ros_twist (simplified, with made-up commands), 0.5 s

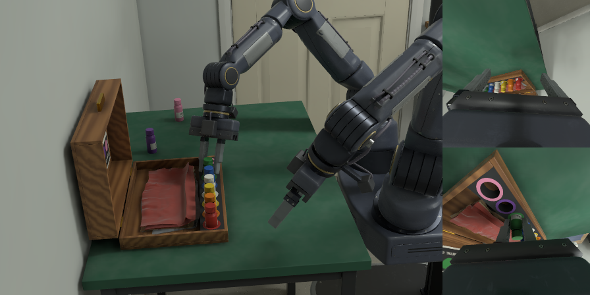R 526 76 51, 19 44 -88, -91 41 0, 25. L 374 349 110, 45 -27 -85, 52 85 0, 110. Base. Camera 508 1302 734, -1 -89 -46, -100 4 -6

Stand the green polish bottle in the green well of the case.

right_twist: {linear: {x: 0.001, y: 0.001, z: -0.002}, angular: {x: 0.00, y: 0.00, z: 0.00}}
right_gripper: {position: 0.037}
left_twist: {linear: {x: 0.000, y: 0.000, z: 0.000}, angular: {x: 0.00, y: 0.00, z: 0.00}}
left_gripper: {position: 0.110}
cmd_vel: {linear: {x: 0.000, y: 0.000}, angular: {z: 0.000}}
